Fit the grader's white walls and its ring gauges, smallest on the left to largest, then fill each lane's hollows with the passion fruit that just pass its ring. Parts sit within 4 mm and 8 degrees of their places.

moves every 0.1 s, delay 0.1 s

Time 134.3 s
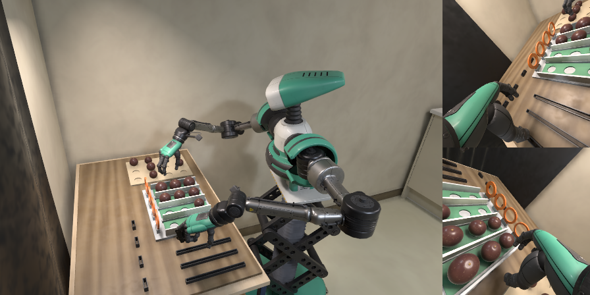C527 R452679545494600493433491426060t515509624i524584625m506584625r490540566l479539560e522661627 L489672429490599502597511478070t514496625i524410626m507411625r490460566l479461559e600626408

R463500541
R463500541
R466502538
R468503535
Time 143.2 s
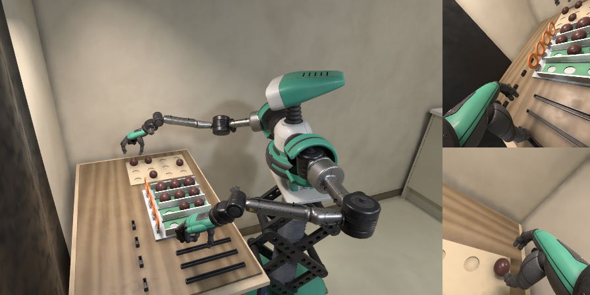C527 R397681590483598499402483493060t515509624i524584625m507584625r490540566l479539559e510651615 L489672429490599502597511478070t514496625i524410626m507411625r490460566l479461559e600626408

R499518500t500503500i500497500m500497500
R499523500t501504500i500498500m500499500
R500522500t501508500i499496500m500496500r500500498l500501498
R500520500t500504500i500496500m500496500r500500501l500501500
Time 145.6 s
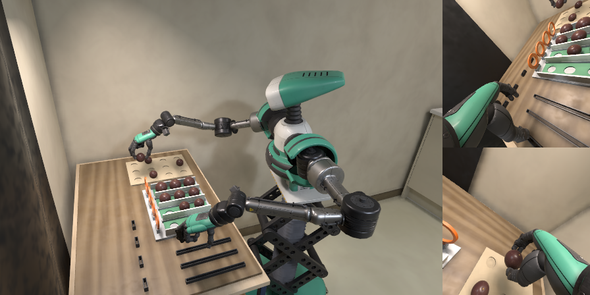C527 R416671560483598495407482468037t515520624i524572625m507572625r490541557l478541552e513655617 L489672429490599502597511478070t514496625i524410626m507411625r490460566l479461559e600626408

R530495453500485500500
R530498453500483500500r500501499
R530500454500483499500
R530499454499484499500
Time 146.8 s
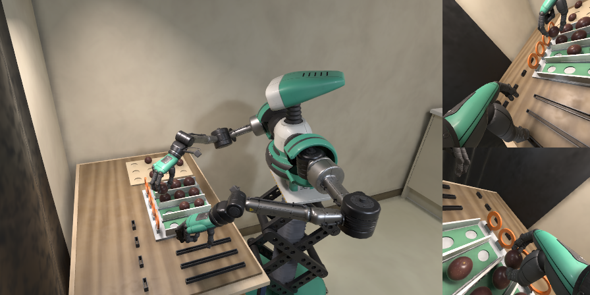C527 R452677503488598487434482427037t515520624i524572625m507572625r490542556l478542550e511662598 L489672429490599502597511478070t514496625i524410626m507411625r490460566l479461559e600626408

R518521473
R512523481
R506523491
R502522498t501509498i500496499m500496499r500501500
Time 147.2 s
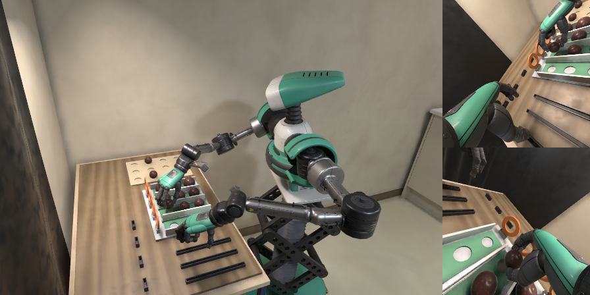C527 R458686492488598487434482427037t515520624i524572625m507572625r490542556l478542550e513666591 L489672429490599502597511478070t514496625i524410626m507411625r490460566l479461559e600626408

R501514500t500503500i500499500m500499500
R500506501t500499500i500501500m500501500r500499500
R500500500500500500500t500499500i500501500m500501500r500499500
Rt500499500i500502500m500502500
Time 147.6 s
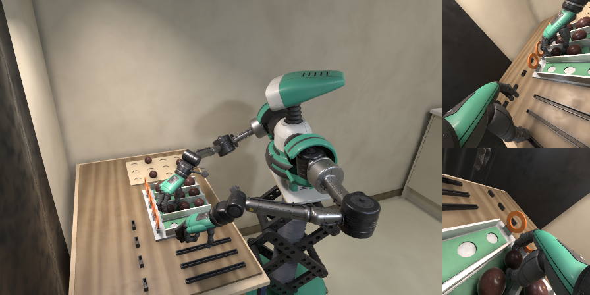C527 R458692492488598487434482427040t515518624i524573625m507574625r490542556l478542550e515669591 L489672429490599502597511478070t514496625i524410626m507411625r490460566l479461559e600626408

R500499500t500498500i500503500m500502500
Rt500496500i500504500m500504500
Rt500497500
Ri500503500r500498503l500499501
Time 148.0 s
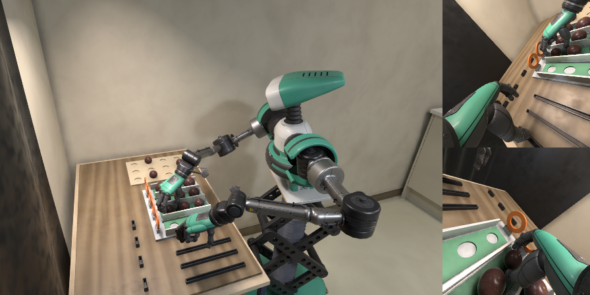C527 R458692492488598487434482427047t515515624i524576625m507577625r490542556l478542550e515669591 L489672429490599502597511478070t515496625i524410626m507411625r490460566l479461559e600626408

R500493502t500497500i500505500m500504500r500499506l501498505
R500482505r500499505l501497505
R500473516500499500500r500500503l501498506
R499472533501499499500r500500502e495489526
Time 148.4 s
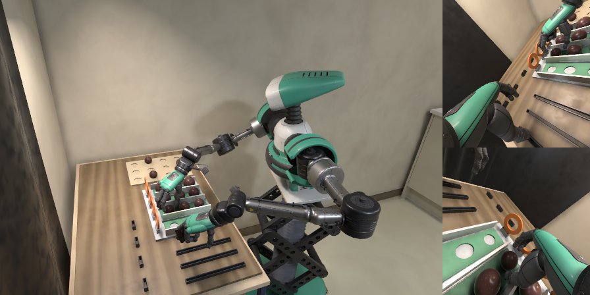C527 R458687493488598487434482427054t515512624i524581625m507581625r490540561l479539555e514668592 L489672429490599502597511478070t514496625i524410626m507411625r490460566l479461559e600626408

R498476546501498499500r500500502l500500503
R498485553501498499500r500500502
R498494556502498498500r500500502
R498498556502497498500r500500502l500500501
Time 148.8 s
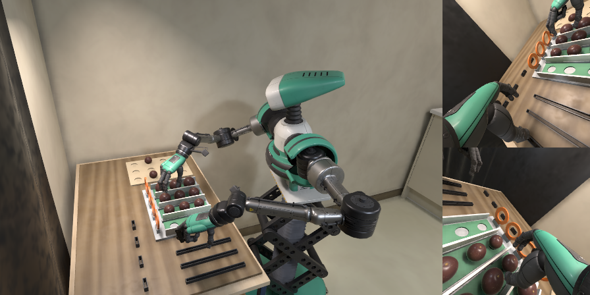C527 R458679513489599488435484425055t515512624i524582625m507581625r490540564l479539559e514665606 L489672429490599502597511478070t514496625i524410626m507411625r490460566l479461559e600626408

R498500556r500500502
R498501556502498499500
R498501557502497498500
R498500557502497498500
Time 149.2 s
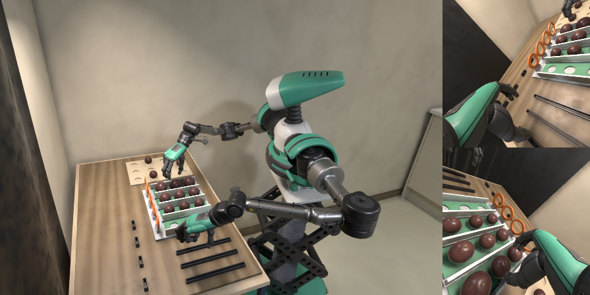C527 R458678537491599490438486423055t515512624i524582625m507581625r490540566l478539559e521664624 L489672429490599502597511478070t514496625i524410626m507411625r490460566l479461559e600626408

R498500556e521487536
R498500555501498499500
R498501556502497498500
R497501556
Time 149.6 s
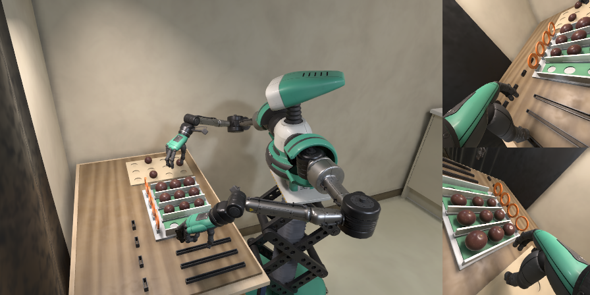C527 R457678562493599491440489421055t515512624i524582625m507581625r490540566l478539559e531659640 L489672429490599502597511478070t514496625i524410626m507411625r490460566l479461559e600626408

R497503554501499499500
R498506550501499499500
R499508543501499499500
R499508535
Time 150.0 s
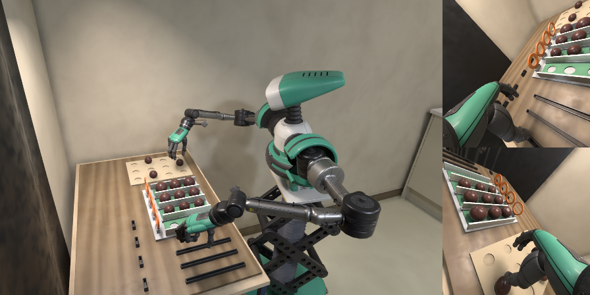C527 R457680582495600492442490419055t515512624i524582625m507581625r490540566l478539559e541653650 L489672429490599502597511478070t514496625i524410626m507411625r490460566l479461559e600626408

R499506523
R499503510
R500501502
hold
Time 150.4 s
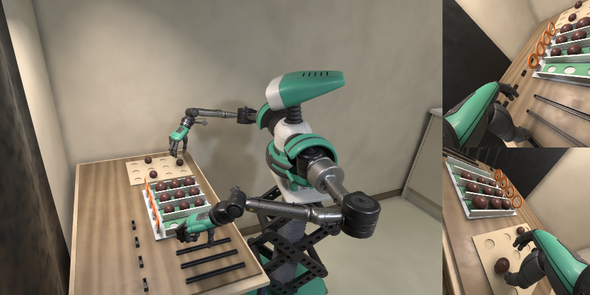C527 R457683593495600493442491419055t515512624i524582625m507581625r490540566l478539559e545651653 L489672429490599502597511478070t514496625i524410626m507411625r490460566l479461559e600626408

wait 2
R501509499
R501518499t500503500i499497500m500497500
R500521500i499498500m500498500
R500521500t500508499i499496500m500496499r500500498l500501498
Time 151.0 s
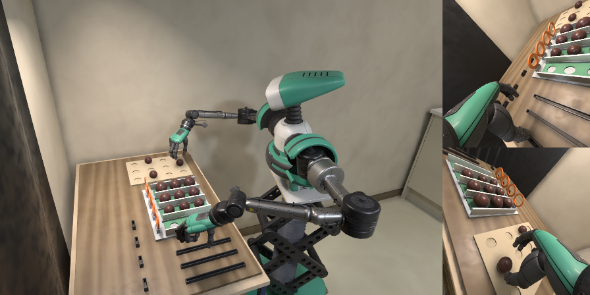C527 R457685593495600493442491419055t515512624i524582625m507581625r490540566l478539559e546652653 L489672429490599502597511478070t514496625i524410626m507411625r490460566l479461559e600626408

R500519500t500504500i500496500m500496500r499500500l501500500
R500516500t500504500i500495500m500495500r500500501
R500509500t500503500i500495500m500496500r500500501l500500501
Rt500504500i500495500m500495500
